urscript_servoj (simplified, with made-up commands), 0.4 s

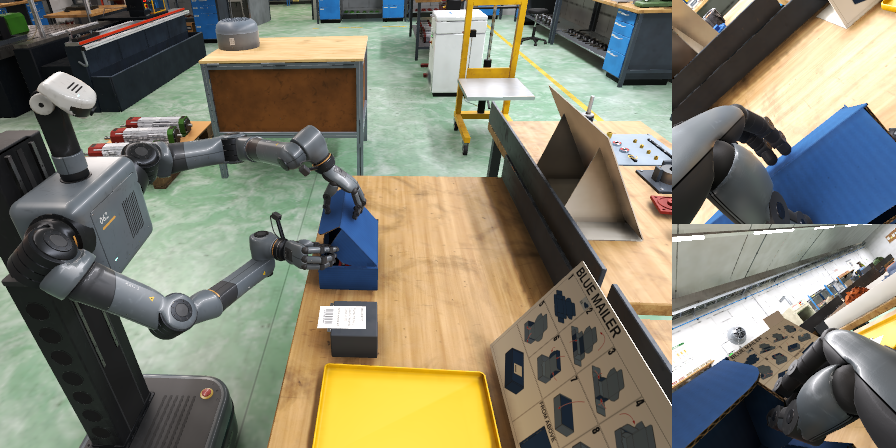R joints 45 0 -65 63 -54 -94 173, 641 77 133, 98 16 -9, 18 -95 26, 4, tips 17 35 124, 24 55 126, 6 55 121, -13 49 118. L joints 64 58 -47 99 61 -82 47, 663 187 192, -10 1 -100, -99 5 10, 62, tips 16 -6 123, 27 -85 125, 6 -85 125, -16 -85 121. Torso joints 575. Base. Camera 740 -913 843, -7 84 -53, 100 6 -4
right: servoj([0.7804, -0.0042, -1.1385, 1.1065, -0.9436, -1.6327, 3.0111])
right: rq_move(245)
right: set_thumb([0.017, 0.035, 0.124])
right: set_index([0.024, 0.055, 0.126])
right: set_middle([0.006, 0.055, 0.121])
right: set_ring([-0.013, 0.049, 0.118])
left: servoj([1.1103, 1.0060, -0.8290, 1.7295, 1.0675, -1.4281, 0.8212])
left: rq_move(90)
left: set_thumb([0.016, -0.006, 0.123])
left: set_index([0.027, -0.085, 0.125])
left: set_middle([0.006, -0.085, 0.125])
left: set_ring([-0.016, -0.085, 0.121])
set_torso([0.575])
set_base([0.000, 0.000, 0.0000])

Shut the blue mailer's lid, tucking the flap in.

right: servoj([0.7313, 0.0286, -1.1537, 1.2143, -0.9723, -1.6745, 2.9688])
right: rq_move(180)
right: set_thumb([0.017, 0.026, 0.123])
right: set_index([0.026, 0.069, 0.125])
right: set_middle([0.006, 0.070, 0.124])
right: set_ring([-0.014, 0.064, 0.120])
left: servoj([1.1077, 1.0037, -0.8320, 1.7261, 1.0619, -1.4205, 0.8205])
left: rq_move(132)
left: set_thumb([0.018, -0.014, 0.123])
left: set_middle([0.006, -0.086, 0.124])
